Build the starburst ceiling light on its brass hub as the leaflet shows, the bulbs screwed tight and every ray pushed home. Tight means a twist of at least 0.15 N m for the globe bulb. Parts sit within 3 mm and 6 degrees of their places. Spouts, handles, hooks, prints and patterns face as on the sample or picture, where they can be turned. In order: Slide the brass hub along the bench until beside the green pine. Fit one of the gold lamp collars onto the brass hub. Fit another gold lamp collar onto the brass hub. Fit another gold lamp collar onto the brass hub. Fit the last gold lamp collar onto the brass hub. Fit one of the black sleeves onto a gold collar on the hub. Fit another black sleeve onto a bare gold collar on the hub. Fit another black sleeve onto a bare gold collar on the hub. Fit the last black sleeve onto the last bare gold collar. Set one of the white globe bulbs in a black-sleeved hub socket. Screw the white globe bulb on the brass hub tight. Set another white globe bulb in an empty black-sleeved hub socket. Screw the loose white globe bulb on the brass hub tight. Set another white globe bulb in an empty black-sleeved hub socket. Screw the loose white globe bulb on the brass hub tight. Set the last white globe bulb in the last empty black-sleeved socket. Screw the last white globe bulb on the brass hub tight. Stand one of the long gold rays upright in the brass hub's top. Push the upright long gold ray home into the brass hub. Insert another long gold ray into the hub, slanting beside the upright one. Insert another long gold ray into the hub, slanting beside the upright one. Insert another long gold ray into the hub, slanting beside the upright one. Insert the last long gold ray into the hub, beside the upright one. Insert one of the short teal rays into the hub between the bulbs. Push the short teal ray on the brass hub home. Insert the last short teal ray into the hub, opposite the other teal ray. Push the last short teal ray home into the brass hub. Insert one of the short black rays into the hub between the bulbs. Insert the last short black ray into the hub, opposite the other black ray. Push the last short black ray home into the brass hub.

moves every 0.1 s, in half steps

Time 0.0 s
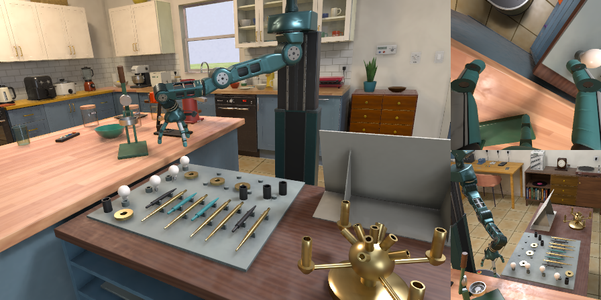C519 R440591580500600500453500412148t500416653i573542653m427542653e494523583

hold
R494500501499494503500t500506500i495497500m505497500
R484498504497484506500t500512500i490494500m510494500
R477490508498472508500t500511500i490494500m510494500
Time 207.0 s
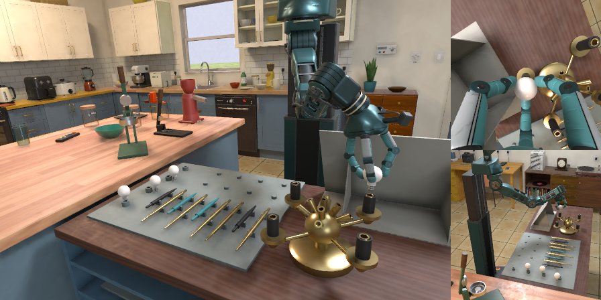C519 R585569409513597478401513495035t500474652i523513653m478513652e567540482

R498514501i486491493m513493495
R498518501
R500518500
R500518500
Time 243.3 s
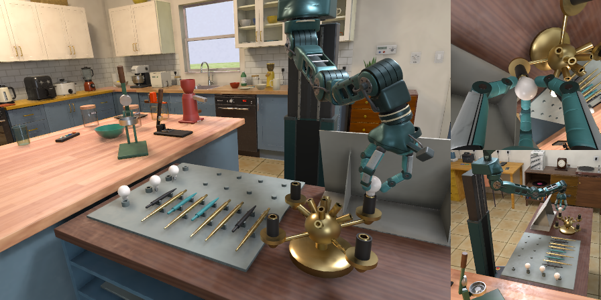C519 R585575409477597512413474542036t500475653i523513652m477513652e580525474

R496500499500596500500
R496500499498596501500i488493495
R496500499498598501500
R496500501500592500500
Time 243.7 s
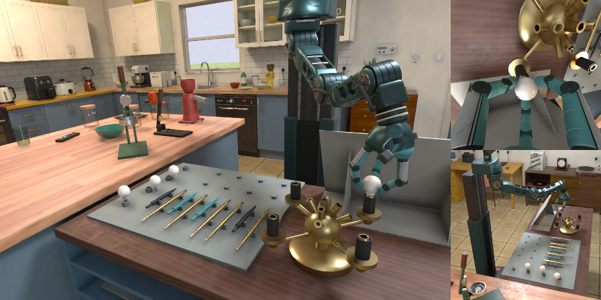C519 R585575408490597524461474589036t500475653i523513652m477513652e580527475

R498500501500558500500
hold
Rt500510496i490494496m512492495
R501500502501500502500t500509497i492495497m510493496
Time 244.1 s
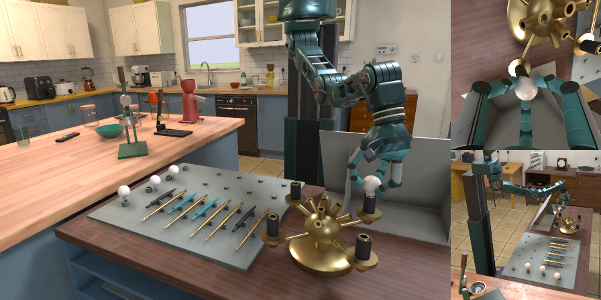C519 R585575408494597525477474594036t500475653i523513652m477513652e581528475

Rm510493496
Rm510493496
Rm510493496
hold
Rt500505498i496497498m505497498
Rt500501500i499500500m501500500
Rt500499500i501500500m499500500
Rt500498500i501501500m499501500
Rt500498500i502501500m498501500
Rt500498500i502501500m498501500
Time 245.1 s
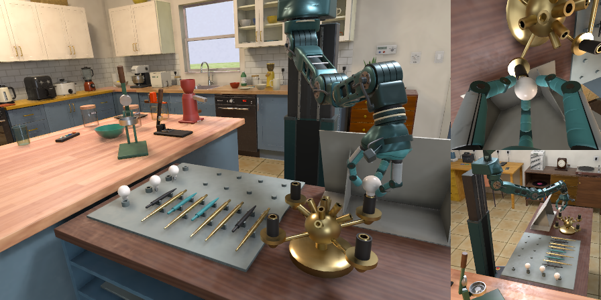C519 R585575409494597525477474594042t500471653i525515652m475515653e581528475

R500498500500478500500t500493500i506503500m495503500
R503498501500440500500i504502500
R503500501500412500500i503502500
R503502501499404498500
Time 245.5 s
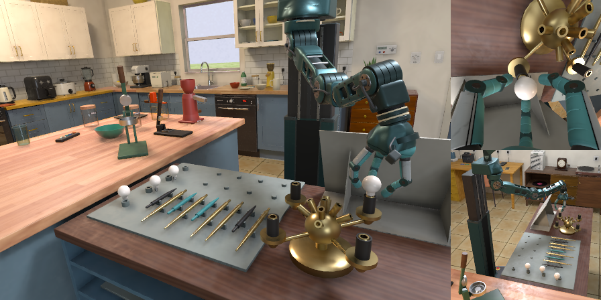C519 R585575409483596520438474574053t500465653i530517652m470517653e581527475

R503500501499404498500
R501498502500402500500
R501498504500402500500
R501500504500402500500
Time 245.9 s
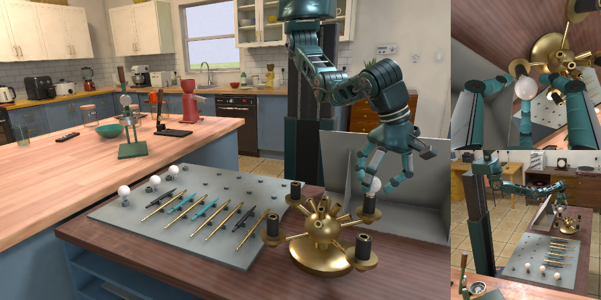C519 R585575409474597504405474516053t500465653i530517652m470517653e580526474

R499500503500402500500
R499500503502402499500
R499500503502424499500
R500500500502462499500
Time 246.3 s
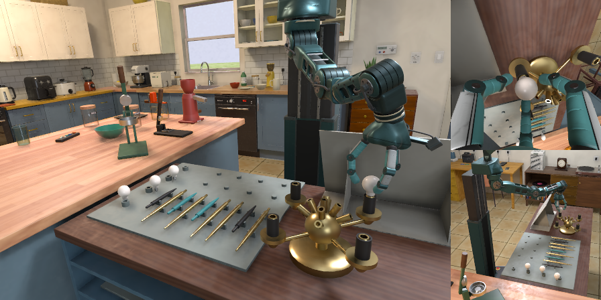C519 R585575409477597489413474458053t500465653i530517652m470517653e580523473

R500498500500490500500
hold
hold
hold
Rt500506499i496498500m505497500
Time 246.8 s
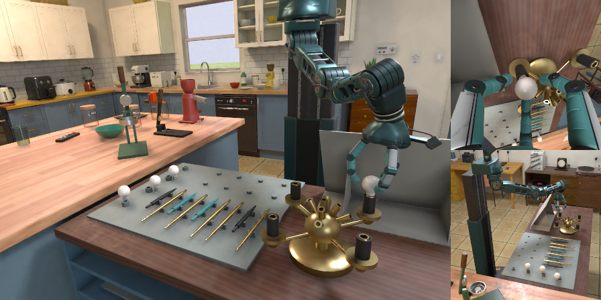C519 R585575409477597489413474457053t500465653i530517652m470517653e580523473

hold
Rt500506500i496498500m505497500
Rt500505500i496498500m505497500
Rt500505500i496498500m505497500
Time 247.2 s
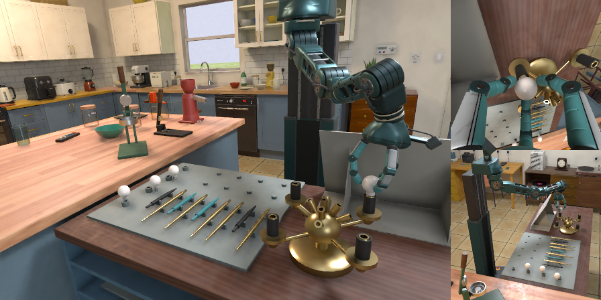C519 R585575409477597489413474457039t500473653i525514652m476514653e580523473

Rt500505500i496498500m502499500
Rt500501500i499500500m502499499
R499502498500508500500t500505498i494497498m508496497
R499502498500540500500t500509496i489494495m513493494
R499500496500576500500i490495496m512493495
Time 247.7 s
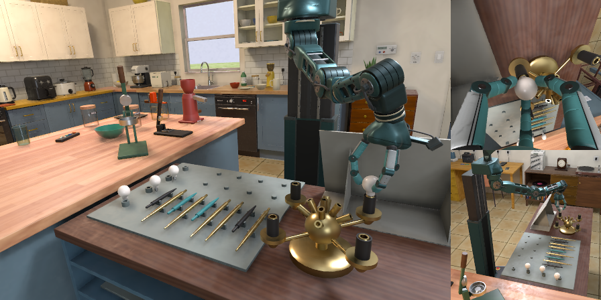C519 R585575409475597492409474468037t500474653i523514652m477513653e580523473

R499500496500596500500t500508497
R499500496500600500500
R499500496498600501500t500509497i489494496m513493495
R499500496498602501500t500511496i488493495m514492494
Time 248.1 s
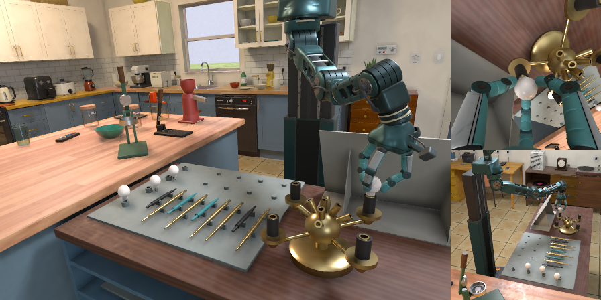C519 R585575409476596510410474535036t500474652i523513652m477513652e580525474

R497500497498602501500i487493495m515491494
R497500497500600500500
R497500499500600500500
R497500499498594501500
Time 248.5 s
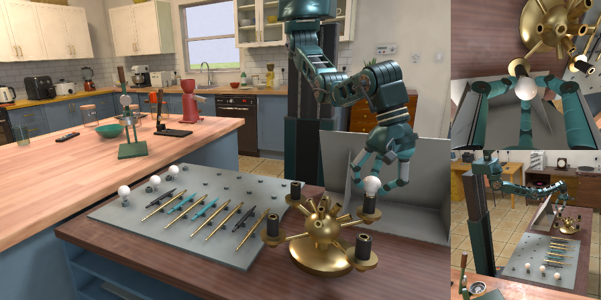C519 R585575409489596524457474586036t500474652i523513652m477513653e581527475

R497500499498560501500
Rt500509496i489494495m512493494
Rt500510496i488493495m514492494
Rt500508497i492495497m510494496
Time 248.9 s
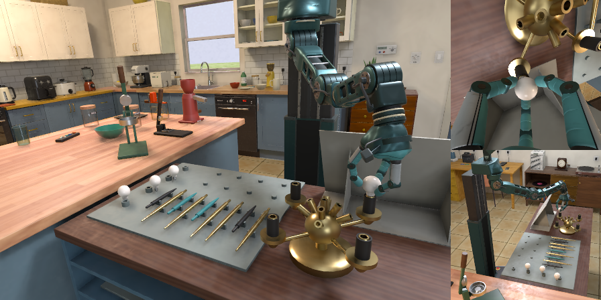C519 R585575408495597525481474595036t500474652i523513652m477513653e581528475

R500500500500500500500t500506498i494496498m508495497
Rt500502499i498499499m503498499
Rt500499500i500500499m499500500
Rt500499500i501500500
Rt500498500i501501500m499501500
Rt500498500i502501500m498501500
R500498500500492500500t500495500i505503500m495503500
R501498502500458500500t500494500m494503500
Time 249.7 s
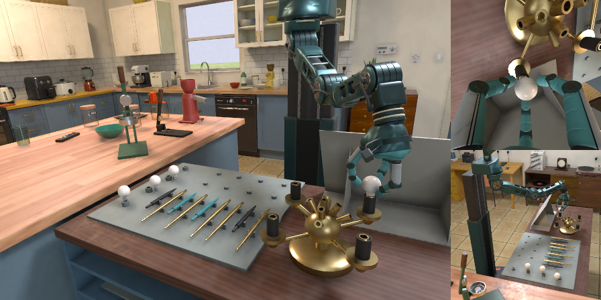C519 R585575408495597525479474594044t500470653i527515652m474515653e581528475

R503498501500422500500
R503500501500404500500
R503500503500402500500
R501502504500400500500
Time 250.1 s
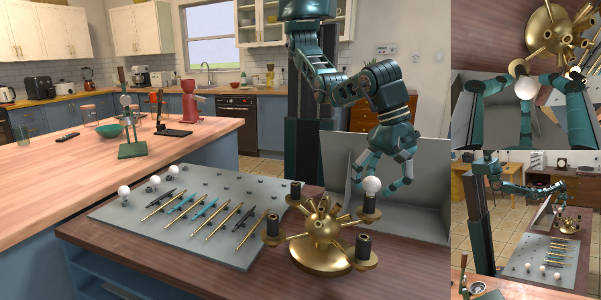C519 R585575409481597517428474564053t500465653i530517652m469518653e580527475

R501500502500400500500m500500499
R499498503500400500500
R499500503500400500500
R499500503500400500500
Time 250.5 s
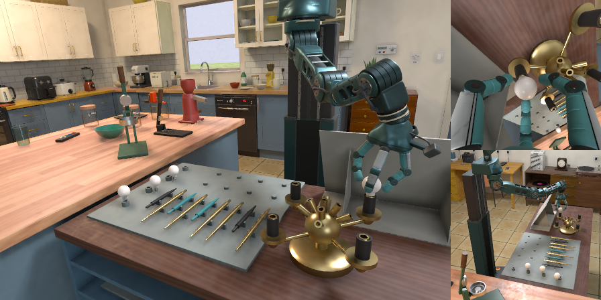C519 R585575409474596499404474499053t500465653i530517652m470518652e580525474

R499500503502408499500
R501500502502442499500
R501500502502478499500
R500498500500496500500
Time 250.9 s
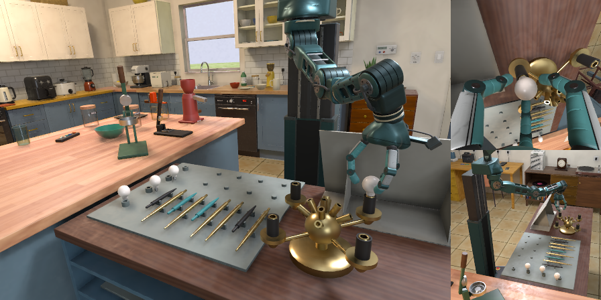C519 R585575409477597489413474458053t500465653i530517652m469518652e580523473

hold
R500500500
Rt500503500i498499500m502499500
Rt500505500i496498500m504498500
Rt500505500
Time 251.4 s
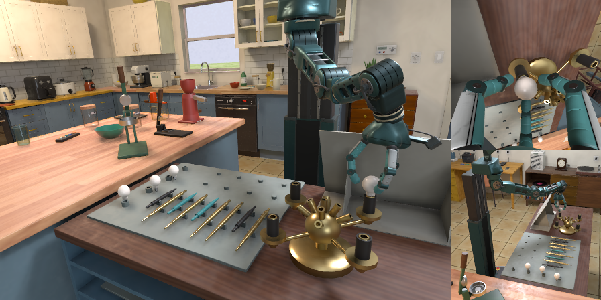C519 R585575409477597489413474458049t500468653i528516652m471517652e580523473

Rt500505500i496498500m504498500
Rt500505500i496498500m504498500
Rt500505500i496498500
Rt500500499i496498500m504498500
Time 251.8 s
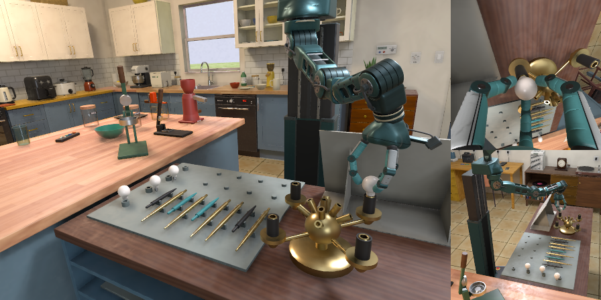C519 R585575409477597489413474458039t500473653i524514653m475514652e580523473

Rt500501499i499500500m500500501
R497500499500508500500t500506498i495497498m505497498
R499500498500540500500t500511497i490494496m510494496
R499500498500576500500t500513496i486492494m513492494
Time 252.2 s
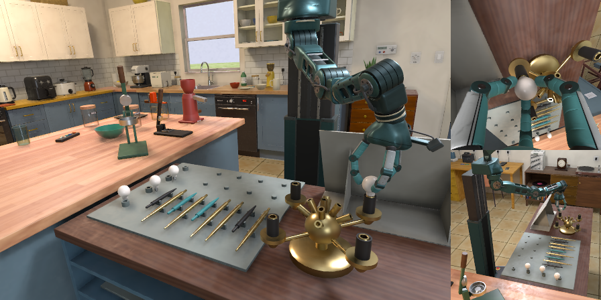C519 R585575409475597493407474475036t500474652i523513652m476514652e580523473

R499500496500596500500
R497500497500602500500
R497500499498602501500
R497500499498600501500
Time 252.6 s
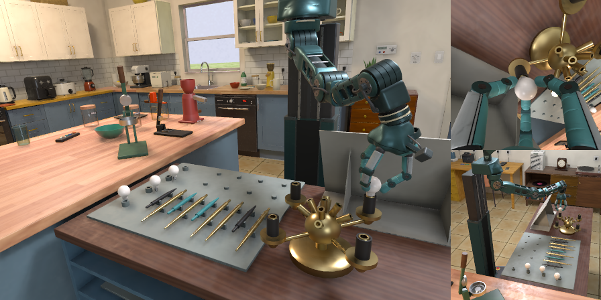C519 R585575409477597512414474544036t500474652i523513652m477513652e580526474

R496500499500600500500
R496500499500600500500
R496500501500600500500
R496500501500594500500
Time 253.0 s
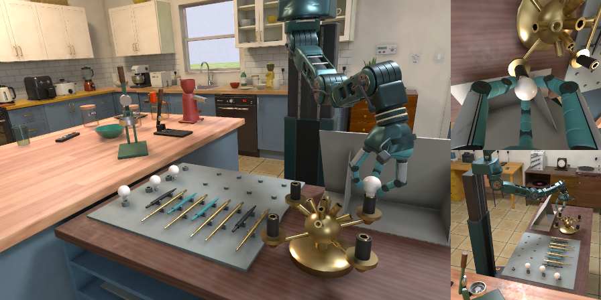C519 R585575408491597524465474590036t500474653i523513652m477513652e580528475

R498500501500560500500
hold
hold
R501498502501500502500
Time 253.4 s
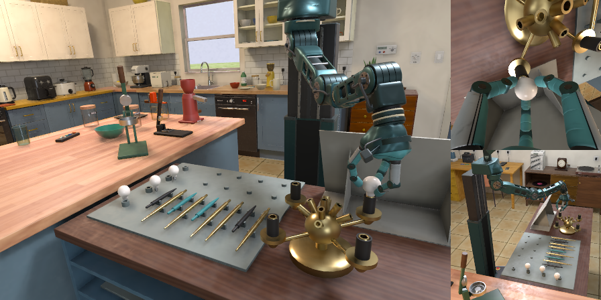C519 R585575408495597525481475595036t500475652i523513652m477513652e581528475

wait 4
Rt500506498i494496497m506496497
Rt500501500i499500500m501500500
Rt500499500i501500500m499500500
Rt500499500i501501500m499501500
Rt500498500i502501500m498501500
